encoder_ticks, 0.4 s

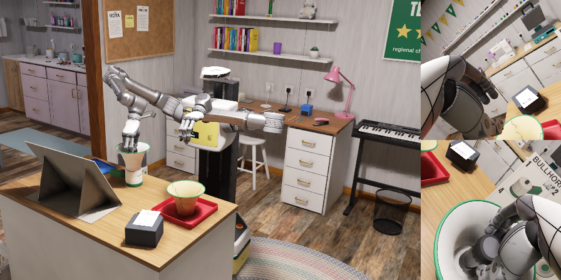R joints 117 63 -102 103 -90 53 -128, 615 -111 181, 0 -2 -100, 96 27 -1, 50, tips 13 17 133, 26 84 135, 7 84 136, -11 44 71. L joints 90 69 -66 136 42 -96 93, 624 188 298, 49 8 -87, -85 -15 -50, 32, tips 15 -26 134, 25 -75 135, 7 -75 135, -11 -76 131. Torso joints 530. Base. Camera 2044 1039 881, -84 -43 -33, -46 88 3
3381,2759,882,3216,1028,2652,589,50,13,17,133,26,84,135,7,84,136,-11,44,71,3069,2831,1298,3596,2521,955,3112,32,15,-26,134,25,-75,135,7,-75,135,-11,-76,131,530,0,0,2048

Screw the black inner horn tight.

3350,2782,905,3210,1067,2614,466,50,14,18,134,26,83,135,7,84,136,-11,44,71,3069,2831,1298,3596,2521,954,3112,33,14,-26,134,25,-75,135,6,-75,135,-11,-76,131,530,0,0,2048
